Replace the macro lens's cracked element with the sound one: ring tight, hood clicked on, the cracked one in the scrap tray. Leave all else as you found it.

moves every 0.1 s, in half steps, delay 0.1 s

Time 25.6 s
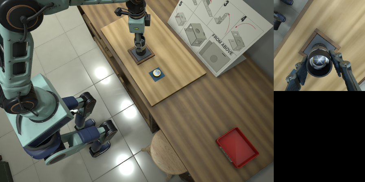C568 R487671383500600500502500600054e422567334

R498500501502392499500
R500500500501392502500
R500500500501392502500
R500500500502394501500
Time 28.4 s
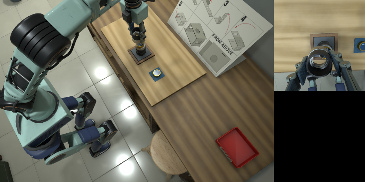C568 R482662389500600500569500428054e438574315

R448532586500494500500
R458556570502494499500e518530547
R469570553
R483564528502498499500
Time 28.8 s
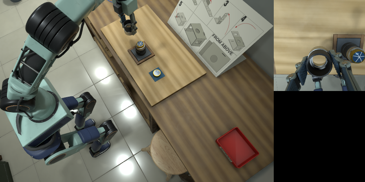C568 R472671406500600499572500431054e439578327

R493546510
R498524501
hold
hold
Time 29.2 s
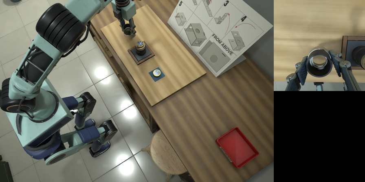C568 R471680408500600500573500431054e442582330

hold
R500514500
R500528500
R500534500
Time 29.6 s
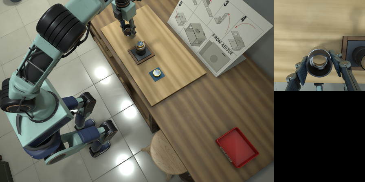C568 R471683408500600500573500431054e443583330

R500528500
R498520501
R498512501
R500506500
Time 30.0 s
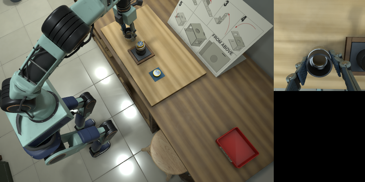C568 R471688408500600500573500431054e444585331

hold
hold
R500502500500500500513
hold
hold
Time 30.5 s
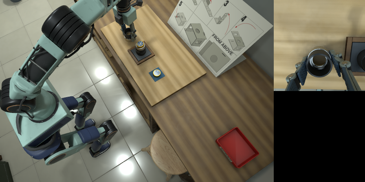C568 R471688408500600500573500431057e444585331

hold
R500486500
R500464500
R501436498502500499500
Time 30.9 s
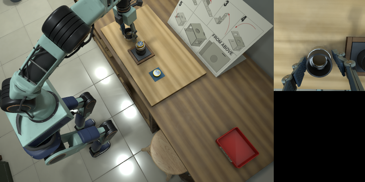C568 R471686408500600500573500431068e443584331

R504412493503502497500
R513410480510506491497
R521428463518510482500
R527452451523512477495
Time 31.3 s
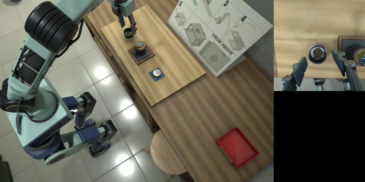C568 R473668405506600506571500429065e435572321

R529468448524512474500
R529476448523512473497
R528480446523512473500
R528486446521512473500
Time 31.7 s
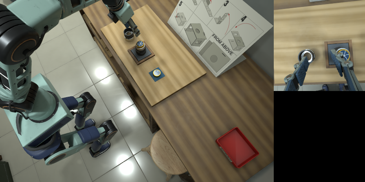C568 R478662396524595520565500424059e422562310

R529494448519512474500
R527506455518512476497
R518518468512508482500
R508520483505504490500
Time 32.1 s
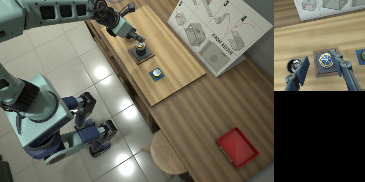C568 R485661383545583532557500418056e404554307

R502512493
hold
R500500500500500500500
hold
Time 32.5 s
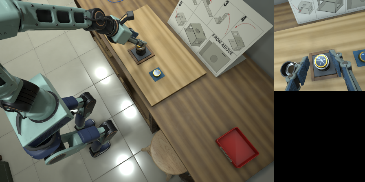C568 R485663382548581532556500417056e403553308

hold
R501514502
R501528502
R501532502
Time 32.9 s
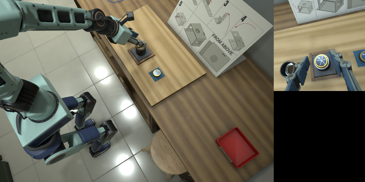C568 R485665382548581533556500417056e404554309

R501524502
R498514501
hold
hold
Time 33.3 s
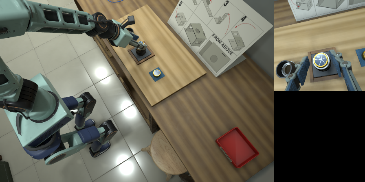C568 R485670382548581532556500417056e406554312

hold
R500500500500500500460
R500500500500500500460
R500500500500500500460
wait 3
R500500500500500500460
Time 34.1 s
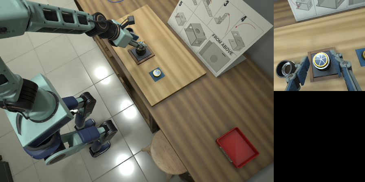C568 R485670382548581532556500417050e406554312

R500500500500500500460
R501500502500500500490
R501500502500500500490
R500500500500500500490
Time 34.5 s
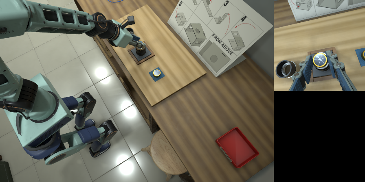C568 R485670382548581532556500417036e406554312

hold
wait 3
R507482494
R517464480500504500500
R537464454500510500500
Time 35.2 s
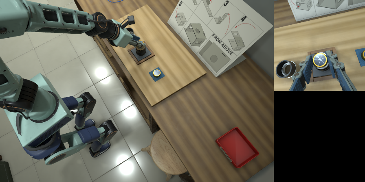C568 R486667382548581532556500417036e405554310

R556478434502512499500
R567490422502514499500
R570496418500516500500
R568498418500518500500
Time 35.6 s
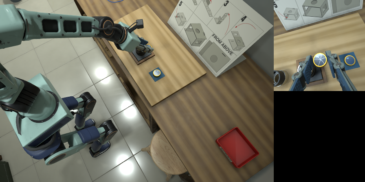C568 R498663367551581528548501412036e407555302

R567502416500518500500
R567504416499516498500
R568506418499516498500
R568506418500516500500
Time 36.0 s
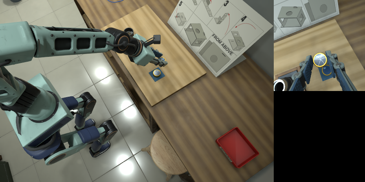C568 R511664351554581522538501407036e412557297

R566506419498516501500
R567506416499518498500
R567508416499518498500
R568510418499516498500
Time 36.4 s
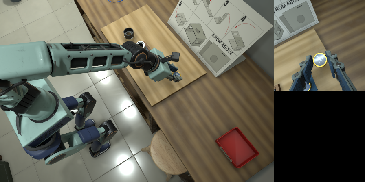C568 R525665333556582515526500403036e419562290

R568510418499516498500
R566510419499516498500
R566510419499516498500
R566512419500518500500
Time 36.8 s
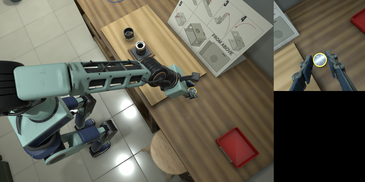C568 R540667315557582509514500401036e427569284

R566510419500518500500
R568512418499516498500
R567514416499516498500
R567514416499518498500
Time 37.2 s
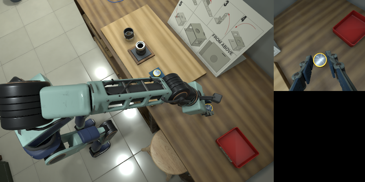C568 R556671295557582501501501400036e438581278

R567514421499516498500
R567516421498516499500
R567518421498516499500
R564520425499516496500
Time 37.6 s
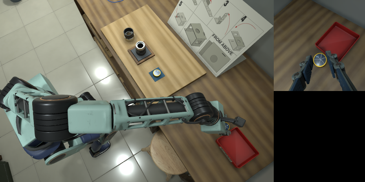C568 R570674277556582494489500401036e448596276

R559524431499514496500
R542524451499510498500
R525522470499506498500
R511512488
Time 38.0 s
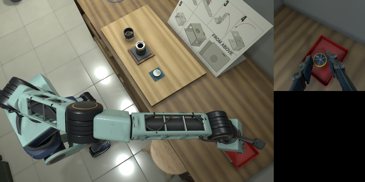C568 R580679265556582489480501402036e454608276

R503502497
hold
hold
R501516502
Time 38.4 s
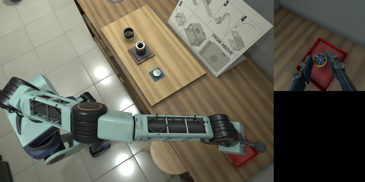C568 R582680263557581488479500402036e455611277

R501534502
R501546502
R500542500
R500530500
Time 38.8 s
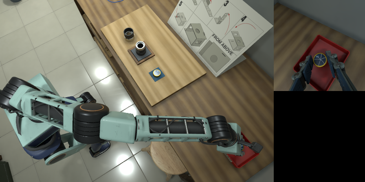C568 R582688264557581488479500402036e456614276

R500520500
hold
R500502500
hold
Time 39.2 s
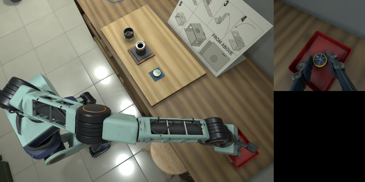C568 R582691263557581488479500402036e456615276

hold
R500500500500502500511
hold
R501500502500500500500
hold
